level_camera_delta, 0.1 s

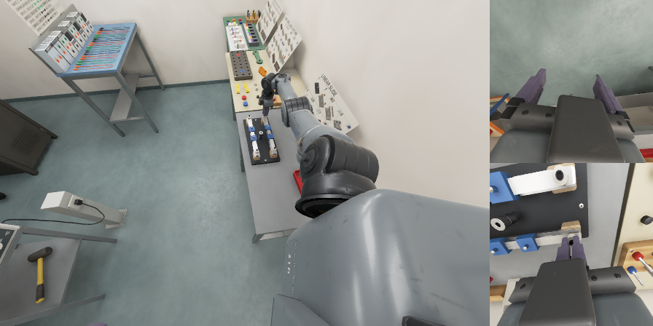R 127 728 776, 0 100 0, -19 0 98, 9. L -469 705 -243, 0 100 0, 22 0 98, 94. Base. Head -77 60. Camera 1673, 0 87 50, 100 0 0

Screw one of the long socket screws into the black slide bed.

R499500501500558500491 L500500500 B500500500 E500500
